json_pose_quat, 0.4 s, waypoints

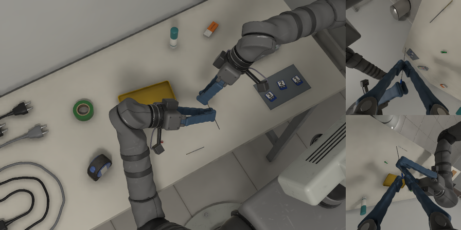R 410 -27 179, 8 49 -87, -46 79 41, 6. L 371 -23 132, -37 -84 -39, 77 -5 -64, 0. Camera 38 414 1388, 29 -26 -92, -59 -80 4
{"right": {"position": [0.410, -0.027, 0.179], "rotation": [0.098, -0.219, 0.941, 0.238], "gripper": 0.006}, "left": {"position": [0.371, -0.023, 0.132], "rotation": [0.109, 0.478, 0.682, -0.542], "gripper": 0.000}}

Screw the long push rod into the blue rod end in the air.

{"right": {"position": [0.409, -0.026, 0.179], "rotation": [0.111, -0.125, 0.977, 0.133], "gripper": 0.000}, "left": {"position": [0.370, -0.024, 0.134], "rotation": [0.119, 0.402, 0.779, -0.466]}}
